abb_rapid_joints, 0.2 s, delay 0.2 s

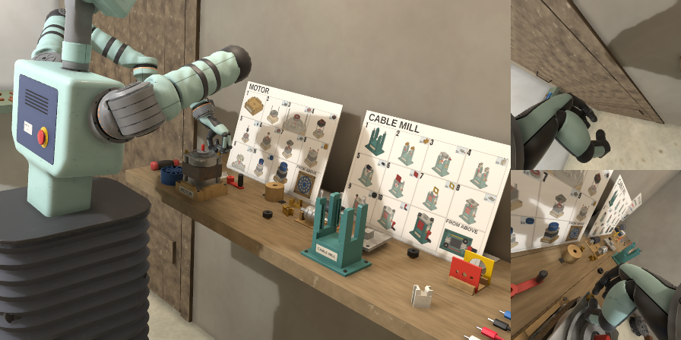R joints 114 21 -101 88 -124 124 -61, 454 -25 127, 0 0 -100, 20 -98 0, 0, tips 13 29 91, 16 47 92, 5 36 59. L joints 119 86 -124 115 -139 87 -92, 482 402 153, 0 0 -100, -55 -83 0, 9, tips 15 -24 91, 14 -55 92, 5 -36 62. Torso joints 252. Base. Camera -532 -1280 612, 64 70 -32, 75 -65 6
T_ROB_R: MoveAbsJ [113.8,21.2,-100.9,87.7,-124.4,123.7,-60.7], vmax, fine, tool0;
T_ROB_R: g_MoveTo 0.5;
T_ROB_R: Set_thumb [12.9,28.6,90.6];
T_ROB_R: Set_index [16.4,46.8,91.6];
T_ROB_R: Set_middle [5.2,36.4,58.7];
T_ROB_L: MoveAbsJ [118.8,85.7,-124.3,115.5,-139.1,86.8,-92.3], vmax, fine, tool0;
T_ROB_L: g_MoveTo 8.6;
T_ROB_L: Set_thumb [14.5,-24.3,90.5];
T_ROB_L: Set_index [14.5,-54.8,91.8];
T_ROB_L: Set_middle [5.4,-36.2,62.0];
Set_torso [251.8];
Set_base [0.0,0.0,0.0];

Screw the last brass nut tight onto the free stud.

T_ROB_R: MoveAbsJ [107.1,17.1,-96.9,66.3,-116.0,139.1,-40.9], vmax, fine, tool0;
T_ROB_R: g_MoveTo 0.0;
T_ROB_R: Set_thumb [15.9,38.8,85.4];
T_ROB_R: Set_index [17.5,38.1,86.9];
T_ROB_R: Set_middle [5.2,36.4,57.5];
T_ROB_L: MoveAbsJ [118.4,85.5,-124.3,115.3,-139.1,86.5,-92.1], vmax, fine, tool0;
T_ROB_L: g_MoveTo 9.1;
T_ROB_L: Set_thumb [15.0,-24.4,90.5];
T_ROB_L: Set_index [14.2,-54.7,91.7];
T_ROB_L: Set_middle [5.4,-36.2,61.9];
Set_torso [253.4];
Set_base [0.0,0.1,0.0];
